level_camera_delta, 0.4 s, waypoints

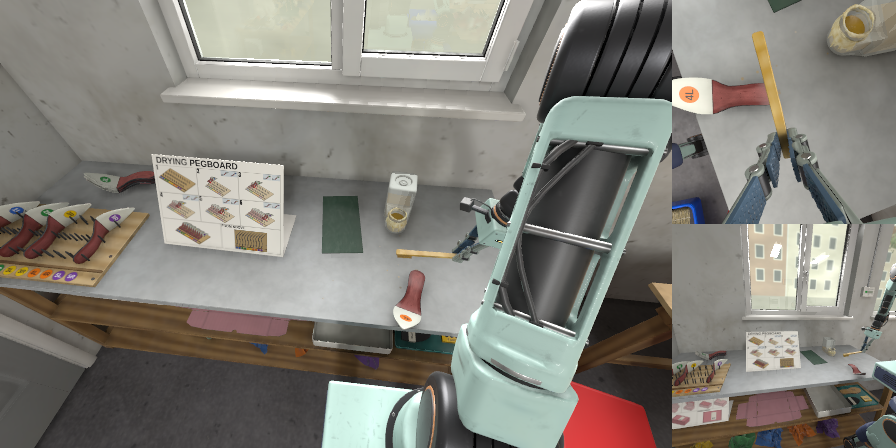R 340 620 435, -17 97 14, 18 -11 98, 13. Base. Head 6 49. Camera 762, 0 75 66, 100 0 0

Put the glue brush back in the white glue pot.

R454418613492484480497 E499500
